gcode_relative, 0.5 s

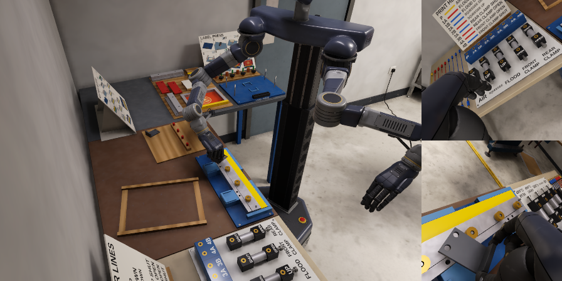R 463 -91 107, -1 0 -100, -5 100 0, 24, tips 16 21 124, 16 73 125, 6 45 63, -10 43 56, -22 42 51. L 401 559 274, 0 0 -100, -92 38 0, 96, tips 15 12 123, 21 -106 124, 4 -106 125, -13 -107 122, -28 -104 102. Base. Camera 1257 632 1014, -58 -55 -60, -68 73 -1

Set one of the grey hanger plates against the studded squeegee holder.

T1 G91 G1 X73.2 Y112.9 Z-1.7 A0.0 B0.2 C-22.7 S8.2
T2 G91 G1 X0.2 Y0.7 Z-0.4
